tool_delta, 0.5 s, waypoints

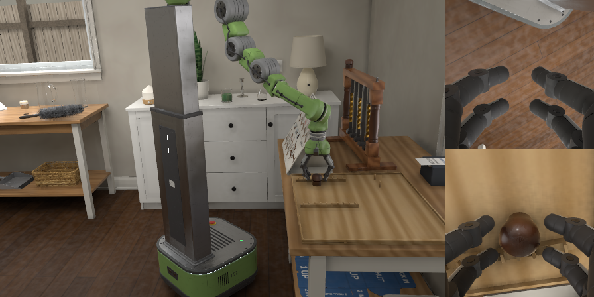R 330 597 1416, 0 100 0, -97 0 26, 46, tips 19 -31 146, 18 31 147, -18 31 146, -18 -31 146. L -278 796 2163, -26 93 -24, -46 -34 -82, 20, tips 18 18 146, 18 -18 146, -18 -18 146, -18 18 146. Base. Camera 1402, -2 31 95, 100 5 0

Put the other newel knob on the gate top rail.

R500500500500500500483t500510500i500490499m500491500r500510499 L500500500500500500500t500500500i500500500m500500500r500500500 B500500500
